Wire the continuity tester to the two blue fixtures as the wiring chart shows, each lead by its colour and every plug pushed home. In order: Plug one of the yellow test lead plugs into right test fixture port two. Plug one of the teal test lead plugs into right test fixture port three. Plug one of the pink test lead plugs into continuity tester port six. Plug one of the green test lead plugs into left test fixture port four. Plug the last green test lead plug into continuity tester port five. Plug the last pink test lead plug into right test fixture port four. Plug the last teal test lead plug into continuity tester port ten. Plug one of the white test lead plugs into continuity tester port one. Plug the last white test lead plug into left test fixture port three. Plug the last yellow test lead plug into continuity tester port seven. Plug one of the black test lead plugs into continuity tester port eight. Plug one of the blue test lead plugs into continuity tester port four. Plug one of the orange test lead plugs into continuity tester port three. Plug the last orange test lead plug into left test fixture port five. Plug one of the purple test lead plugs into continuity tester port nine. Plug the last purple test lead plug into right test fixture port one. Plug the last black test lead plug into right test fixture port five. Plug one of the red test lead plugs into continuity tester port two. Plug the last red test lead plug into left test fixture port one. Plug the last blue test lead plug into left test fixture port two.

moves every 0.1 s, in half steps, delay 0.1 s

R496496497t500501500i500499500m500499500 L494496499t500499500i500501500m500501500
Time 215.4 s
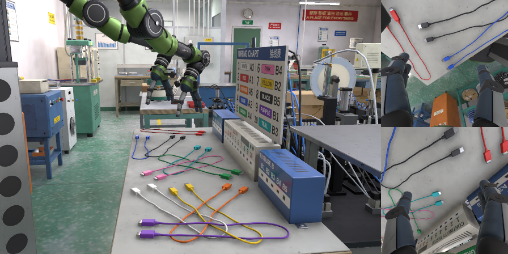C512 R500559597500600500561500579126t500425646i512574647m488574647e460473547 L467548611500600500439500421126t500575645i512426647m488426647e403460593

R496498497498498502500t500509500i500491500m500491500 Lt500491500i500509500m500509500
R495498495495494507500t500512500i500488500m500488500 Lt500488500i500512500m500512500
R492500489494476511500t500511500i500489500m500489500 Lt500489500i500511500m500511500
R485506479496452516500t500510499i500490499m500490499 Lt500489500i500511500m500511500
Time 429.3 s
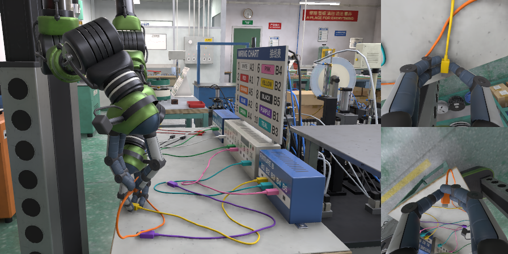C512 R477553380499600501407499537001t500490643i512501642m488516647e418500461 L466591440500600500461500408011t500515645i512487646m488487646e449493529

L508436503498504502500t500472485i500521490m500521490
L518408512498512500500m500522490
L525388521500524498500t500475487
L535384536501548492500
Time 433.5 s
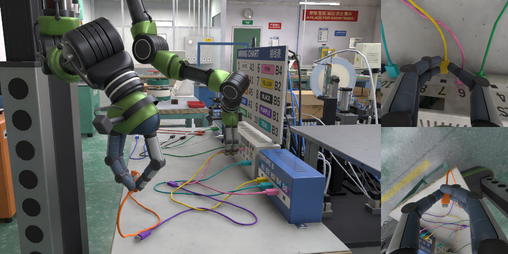C512 R477552380499600501407499537001t500490643i512501642m488516647e418500461 L535581522500600492490508599009t500513644i512487646m488487646e465495548

L519498504
L519498504
L519500504
L517500504
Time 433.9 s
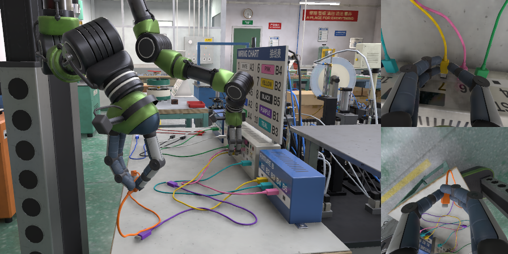C512 R477552380499600501407499537001t500490643i512501642m488516647e418500461 L539581522500600492490508599009t500513644i512487646m488487646e468494547

L517498504
L517498504
L515500504500504498500
L516498502500506498500
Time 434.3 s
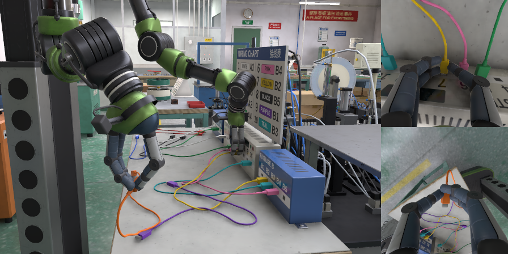C512 R477552380499600501407499537001t500490643i512501642m488516647e418500461 L540581522500600493490507599009t500513644i512487646m488487646e470493546

L518498502500510498500
L521498503500510498500
L521498503500510498500
L518498502500508498500
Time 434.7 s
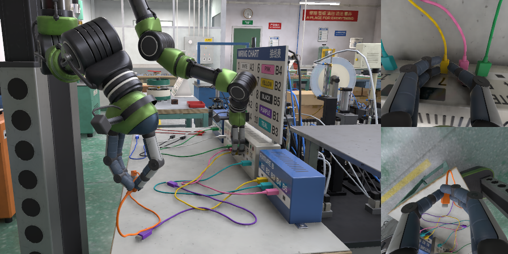C512 R477552380499600501407499537001t500490643i512501642m488516647e418500461 L541581523500600493495507600009t500513644i512487646m488487646e471492546

L518498502500506498500
L520498501t500474486i500521490m500521490
L522498501
hold
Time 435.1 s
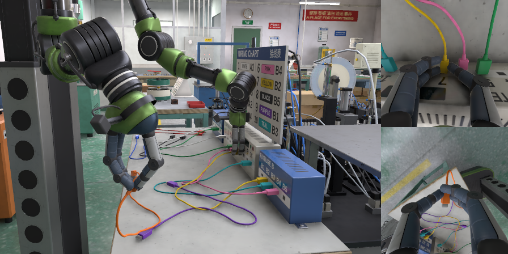C512 R477552380499600501407499537001t500490643i512501642m488516647e418500461 L541581523499600493498507600009t500513644i512486646m488487646e471493546

hold
L522498501
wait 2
R518502526 L510498499t500481491i500515494m500515494
R535504552500498500500 L500498498t500494498i500505499m500505499
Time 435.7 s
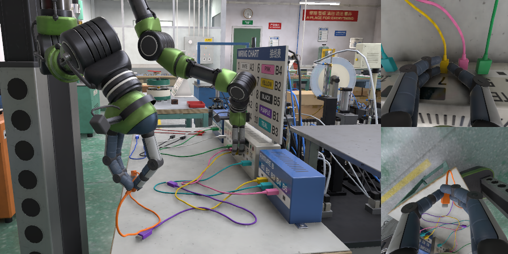C512 R477552380499600501407499537001t500490643i512501642m488516647e418500461 L542581523499600493499507600009t500513644i512486646m488487646e471492546

R550508586500492502500 L498498498t500501500i500499500m500499500
R556512612503482504500 L498498498t500502500i500499500m500498500
R550516632505470509500 L498494498
R540518644508458513500t500517491i500495497m500478491 L498486500
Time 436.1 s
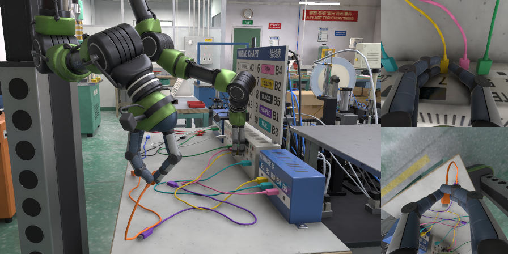C512 R485554393497600501405497532001t500490643i512501642m488516647e414499464 L541581523500600493498507600013t500515644i512484647m488485646e470493546

R529522652508452513500t500520489i500493496m500476490 L498474500
R521526657508448511500t500522487i500491495m500474488 L496464501t500499499
R512528660505446507500t500523486i500490495m500472487 L492456499
R504526661503446504500 L486452502500502500500t500499500
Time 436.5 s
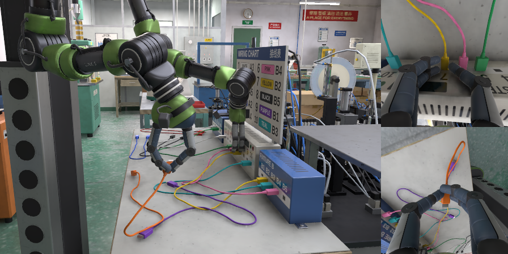C512 R490558417489599503401489506000t500491642i512500641m488516648e407498465 L541577523500600493498507600014t500515643i512484646m488485646e468494547

R492522661502444498500 L473452512500506502500i500499500m500499500
R479520658501444494500 L458456530501510504500t500502501
R467518658503444494500 L440460561503508506500t500503501i500498500m500498500
R457522655503444494500 L428466595503500508500t500503501
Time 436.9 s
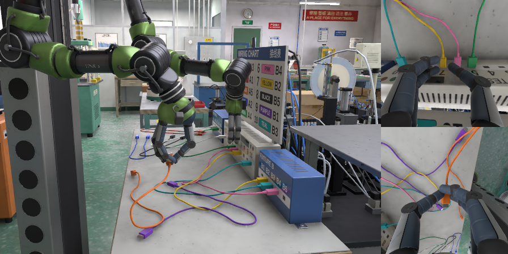C512 R489561442489599499403489476000t500491642i512499641m488516648e396496461 L537570525499600493502507600015t500516644i512484646m488484646e463496549

R450528652505442493500 L423476628503482506500t500502501
R446534649505440493500 L426488651502464502500
R445542647507440495500 L427498663502448500500t500501501
R447548644506440497500 L428502669502438500500
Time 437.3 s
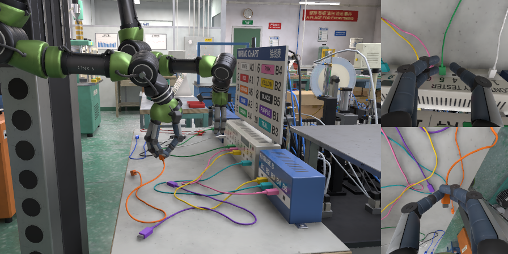C512 R482566466493600497416493447000t500492642i512499641m488516648e387493451 L525566545497600494491506599019t500518645i512482646m488483646e449499558

R451550646505440495500 L426502670504432501500
R455552645505440495500 L422498668506430503500
R457556645505442493500 L415494665509428505500
R459560645505448493500 L409496662509426505500
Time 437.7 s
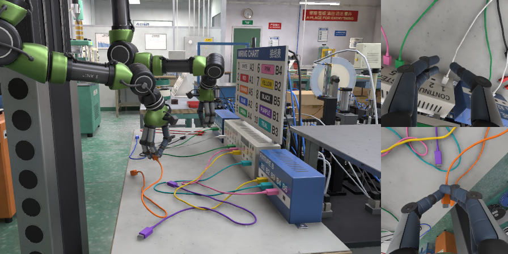C512 R474575492497600497440496420000t500492642i512499641m488516648e395494435 L512566575499600495451504587019t500519646i512482646m488483646e436500562

R460566635505460495500 L409506660510422501500
R464570622506472497500 L410522658510422497500
R469566599504484499500 L421548646508428497500
R476556576 L435568630508440497500
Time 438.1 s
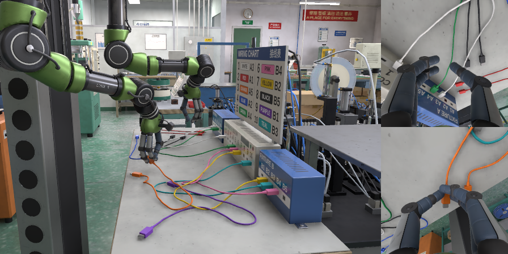C512 R469586512500600498456498410000t500492642i512499641m488516648e409498436 L499569600501600498420502560019t500519646i512482646m488483646e433500560

R482536549504496501500 L451576600506456499500
L465572567504472501500
Rt500517491i500496498m500475489 L479552537
Rt500516493i500498500m500476490 L488528518
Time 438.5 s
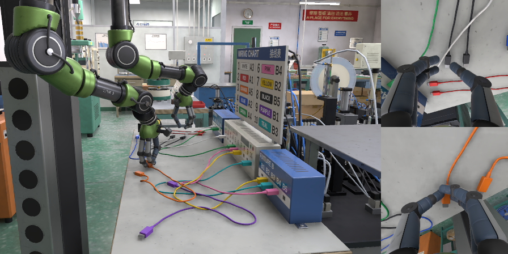C512 R467590518500600499457499410000t500491642i512499641m488516648e413498439 L492580614501600500410501544019t500519646i512482646m488483646e437500562

R498504500500500500500t500518490i500496498m500474488
R498502498t500521488i500494498m500472487
R498502498t500523487i500493497m500471486
L500500500
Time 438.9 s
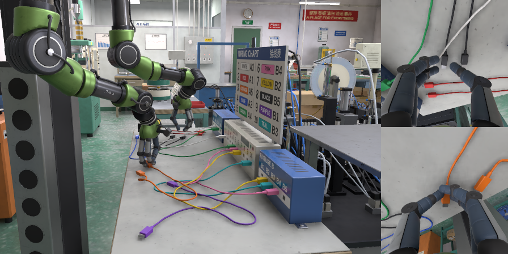C512 R467590518500600499457499410000t500491643i512499641m488516648e413499439 L492581615501600500410501543019t500519646i512482646m488483646e438500562

hold
hold
L506504517t500502500i500498500m500498500
L513508535t500504500i500496500m500496500
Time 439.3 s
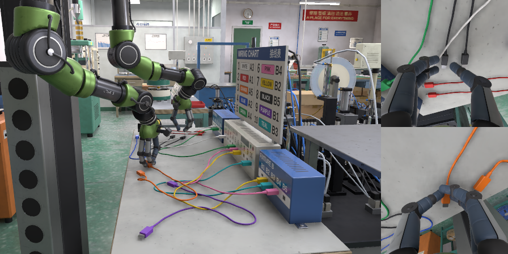C512 R467590518500600499457499410000t500491643i512499641m488516648e413499439 L492582615501600500410501543019t500519646i512482646m488483646e438500562

L516512546498502502500
L516514546
L514514541
L511514533
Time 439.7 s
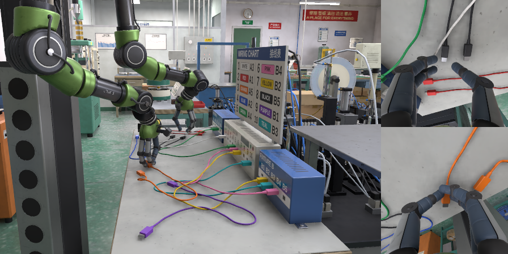C512 R467590518500600499457499410000t500491643i512499641m488516648e413499439 L495584621500600500410500544027t500523646i512479646m488479646e443500566

L507524519
L501536510
L498538502
L498530502
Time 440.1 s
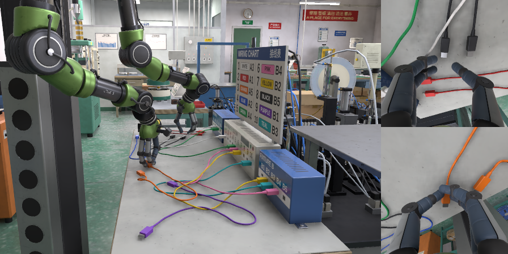C512 R467590518500600499457499410000t500491643i512499641m488516648e413499439 L496588625500600500410500544027t500523646i512478646m488479646e447499569

L498518500
L498508498
L494502487
L491500475500502500500
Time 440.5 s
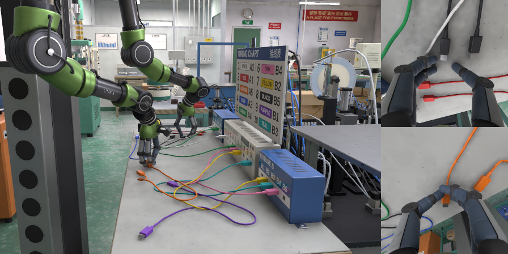C512 R467590518500600499457499410000t500491643i512499641m488516648e413499439 L496591625500600500410500544027t500523646i512478646m488479646e449499570

Ri500494497m500470485 L485502466
L483502462
L482502460500500500500
L485502462
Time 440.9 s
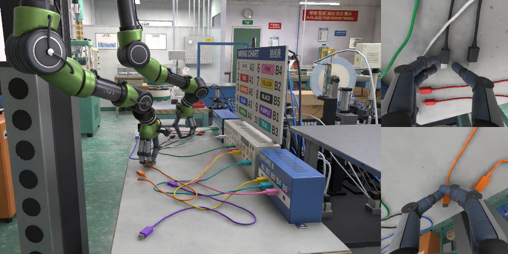C512 R467590518500600499457499410000t500491643i512499641m488516648e413499439 L494591620500600500410500544027t500523645i512478646m488479646e446500568

L488502471
hold
hold
hold
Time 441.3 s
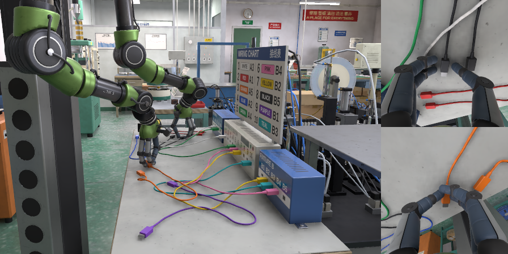C512 R467590518500600499457499410000t500491643i512499641m488516648e413499439 L493591616499600500410499544026t500522645i512479646m488479646e443500566

hold
L497500496500502500500t500496500i500503500m500503500
L497500496498504498500t500495500i500504500m500504500
hold
Lt500495500i500504500m500504500
Lt500495500i500504500m500504500
